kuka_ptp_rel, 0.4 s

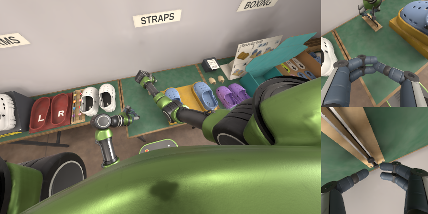R joints -23 29 60 -40 -86 -32, 712 -66 828, 62 3 -79, 27 93 25, 23, tips 0 -21 130, 12 19 130, -12 19 131. L joints 0 -23 139 49 -104 50, 382 95 958, 60 -32 -73, -62 -76 -17, 0, tips 0 6 128, 12 -3 130, -12 -3 130. Torso joints 638. Base. Camera 90 -14 1620, 39 -10 -92, -25 -97 0

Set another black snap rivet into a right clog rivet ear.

R: PTP_REL {A1 0.03, A2 0.65, A3 -3.19, A4 -0.17, A5 1.95, A6 1.64}
R: GRIP(22.6)
